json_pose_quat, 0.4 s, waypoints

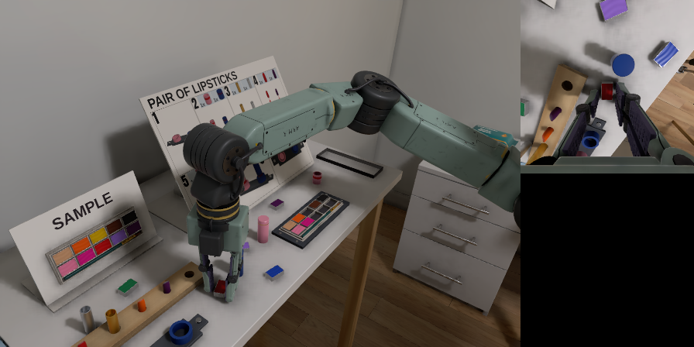R 621 423 26, 0 0 -100, -89 -45 0, 27. Base. Camera 273 775 529, 52 -68 -51, -78 -62 2
{"arm": {"position": [0.621, 0.423, 0.026], "rotation": [0.002, -0.851, 0.525, -0.001], "gripper": 0.027}, "base": [0.000, 0.000, 0.000]}

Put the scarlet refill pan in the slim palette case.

{"arm": {"position": [0.621, 0.423, 0.023], "gripper": 0.015}}
